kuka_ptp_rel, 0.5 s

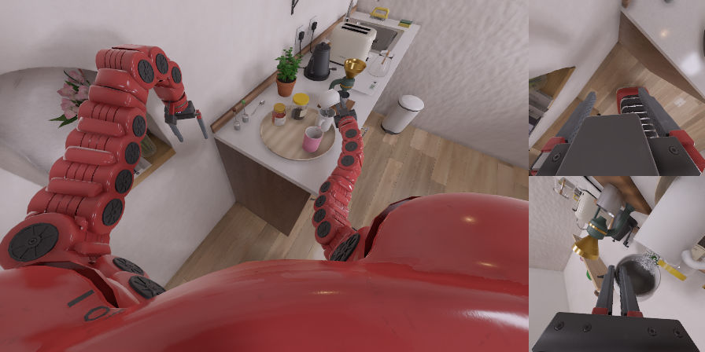R joints 52 10 -16 19 35 -13 -86, 773 -459 166, 99 -17 -1, 15 88 -45, 9. L joints 50 35 -32 5 14 -38 19, 655 169 177, 0 0 -100, 0 -100 0, 80. Torso joints 728. Camera 152 -12 669, 50 -9 -86, -17 -98 0

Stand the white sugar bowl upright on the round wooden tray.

R: PTP_REL {A1 0.17, A2 -0.16, A3 1.14, A4 -1.07, A5 15.22, A6 1.25, A7 -10.65}
R: GRIP(0.0)
